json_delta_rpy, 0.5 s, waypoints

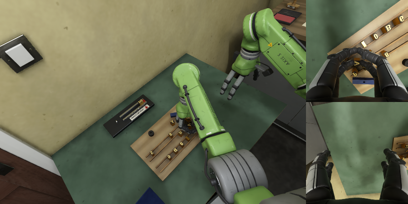R 421 -184 130, 0 0 -100, 0 100 0, 126, tips 18 -74 147, 18 74 147, -18 74 147, -18 -74 147. L 433 65 47, -19 10 -98, 47 88 0, 0, tips 18 5 145, 18 -6 145, -18 -13 146, -18 14 146. Base. Camera 175 308 703, 56 -25 -79, -57 -81 -16

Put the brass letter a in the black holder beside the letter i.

{"right": {"position": {"x": -0.3, "y": 0.0, "z": 0.2}}, "left": {"position": {"x": 62.3, "y": 30.3, "z": 43.4}, "rotation": {"roll": 0.3, "pitch": 0.3, "yaw": -14.0}, "thumb": {"thumb_x": 0.0, "thumb_y": -11.0, "thumb_z": -5.3}, "index": {"index_x": 0.0, "index_y": 16.6, "index_z": -8.6}, "middle": {"middle_x": 0.0, "middle_y": 18.5, "middle_z": -7.9}, "ring": {"ring_x": 0.0, "ring_y": -19.1, "ring_z": -8.5}}, "base": {"forward": 0.0, "left": -0.1, "turn_left": 0.0}}
